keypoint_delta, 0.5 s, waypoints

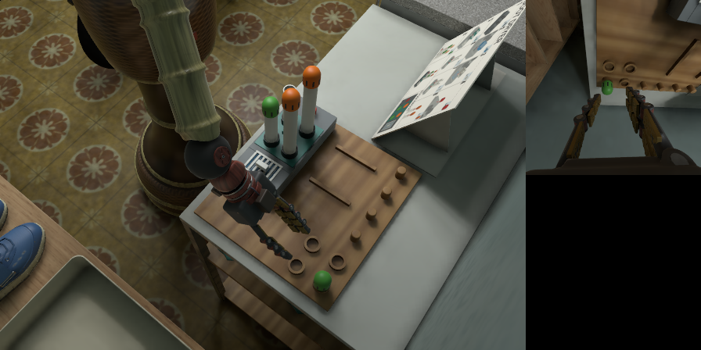R 27 917 338, 52 82 -25, 46 -1 89, 52. Camera 1067, -3 88 47, 100 3 0

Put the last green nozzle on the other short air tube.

R530546457505496498503498500
